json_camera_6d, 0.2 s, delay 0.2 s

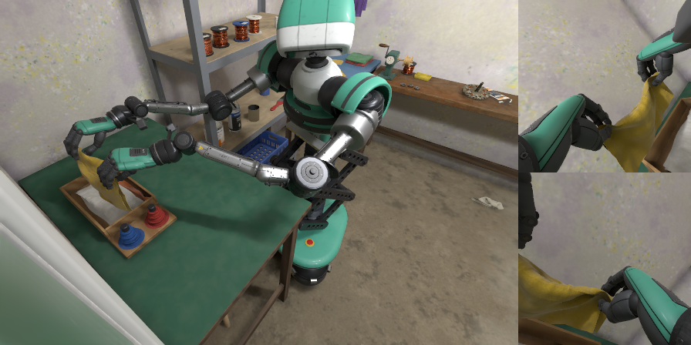R -533 -49 774, -47 86 18, -54 -13 -83, 0, tips 16 42 122, 21 57 125, 4 58 125, -13 53 122, -28 55 110. L -390 19 690, -62 71 34, 71 31 63, 0, tips 16 -43 122, 22 -56 125, 4 -56 124, -13 -52 121, -27 -54 109. Base. Camera 1488, -1 -73 -68
{"right": {"position": [-0.533, -0.049, 0.774], "rotation": [0.695, 0.489, -0.527, -0.542, -0.126, -0.831], "gripper": 0.000, "thumb": [0.016, 0.042, 0.122], "index": [0.021, 0.057, 0.125], "middle": [0.004, 0.058, 0.125], "ring": [-0.013, 0.053, 0.122], "little": [-0.028, 0.055, 0.110]}, "left": {"position": [-0.390, 0.019, 0.690], "rotation": [-0.337, -0.636, 0.694, 0.709, 0.314, 0.632], "gripper": 0.000, "thumb": [0.016, -0.043, 0.122], "index": [0.022, -0.056, 0.125], "middle": [0.004, -0.056, 0.124], "ring": [-0.013, -0.052, 0.121], "little": [-0.027, -0.054, 0.109]}, "base": [0.000, 0.000, 0.000]}

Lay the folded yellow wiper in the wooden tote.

{"right": {"position": [-0.534, -0.050, 0.771], "rotation": [0.694, 0.489, -0.528, -0.542, -0.127, -0.831], "gripper": 0.000, "thumb": [0.017, 0.052, 0.118], "index": [0.021, 0.049, 0.122], "middle": [0.004, 0.055, 0.123], "ring": [-0.013, 0.054, 0.122], "little": [-0.028, 0.055, 0.110]}, "left": {"position": [-0.391, 0.018, 0.688], "rotation": [-0.336, -0.636, 0.695, 0.708, 0.316, 0.632], "gripper": 0.000, "thumb": [0.017, -0.052, 0.118], "index": [0.021, -0.048, 0.122], "middle": [0.004, -0.054, 0.123], "ring": [-0.013, -0.053, 0.121], "little": [-0.027, -0.054, 0.110]}, "base": [0.000, 0.000, 0.000]}
